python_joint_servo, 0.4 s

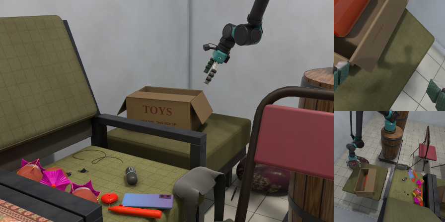R joints 28 57 154 17 65 -62, 914 -335 215, 50 4 -86, 45 -87 22, 116. Camera 146 1265 580, 50 -81 -29, -85 -52 -1
arm.servo_j([0.486, 0.999, 2.681, 0.301, 1.127, -1.086])
arm.gripper.move(0.116)

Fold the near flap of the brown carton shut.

arm.servo_j([0.579, 1.160, 2.824, 0.487, 1.071, -1.341])
